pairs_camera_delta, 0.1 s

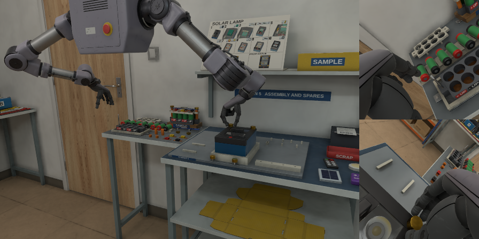R 242 17 1274, 4 97 25, -95 -4 31, 22, tips 15 29 125, 22 65 126, 5 65 126, -11 40 66, -27 38 59. L -438 -86 1581, 3 97 24, -48 22 -85, 96, tips 15 12 123, 26 -105 124, 5 -106 125, -16 -106 122, -40 -102 103. Base. Camera 451, -3 -97 -23

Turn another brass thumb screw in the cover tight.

R: position x=+0 y=-1 z=+1 rotation rx=-1.2 ry=-16.1 rz=-3.6 grip=-20 thumb thumb_x=+0 thumb_y=+7 thumb_z=-1 index index_x=-1 index_y=-7 index_z=-1 middle middle_x=+0 middle_y=-6 middle_z=-1 ring ring_x=+0 ring_y=+0 ring_z=+0 little little_x=+0 little_y=+0 little_z=+1 | L: position x=+0 y=+0 z=+0 rotation rx=-0.1 ry=+0.0 rz=-0.1 thumb thumb_x=+0 thumb_y=+0 thumb_z=+0 | base forward=+0 left=+0 turn_left=+0.0
